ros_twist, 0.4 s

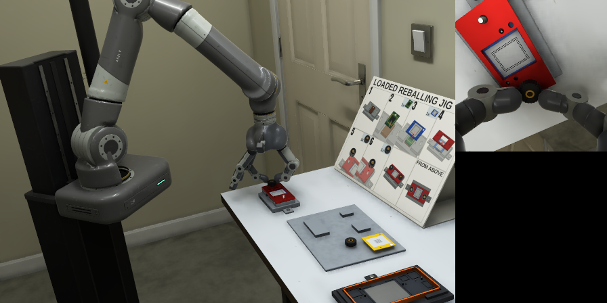R 437 244 47, 0 0 -100, -98 -22 0, 16, tips 0 -22 158, 30 104 172, 0 17 160, -30 103 172. Base. Camera 1036 -916 644, -50 79 -35, 86 49 -13

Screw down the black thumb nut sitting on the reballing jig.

twist: {linear: {x: -0.001, y: -0.001, z: 0.000}, angular: {x: 0.00, y: 0.00, z: 0.56}}
gripper: {position: 0.012}
thumb: {thumb_x: 0.000, thumb_y: -0.004, thumb_z: 0.004}
index: {index_x: 0.000, index_y: 0.000, index_z: 0.000}
middle: {middle_x: 0.000, middle_y: 0.011, middle_z: 0.006}
ring: {ring_x: 0.000, ring_y: 0.000, ring_z: 0.000}
cmd_vel: {linear: {x: 0.000, y: 0.000}, angular: {z: 0.000}}
